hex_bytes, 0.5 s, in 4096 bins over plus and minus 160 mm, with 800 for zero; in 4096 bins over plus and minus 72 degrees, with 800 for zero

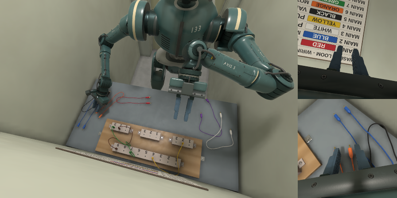R -403 849 349, -49 73 -48, -70 0 72, 32. L 77 456 152, -19 57 -80, 97 -1 -24, 22. Base. Camera 906, -6 90 43, 100 6 0

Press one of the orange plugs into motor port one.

7058279197FD8017FDD31800800800800800800CBE800800800
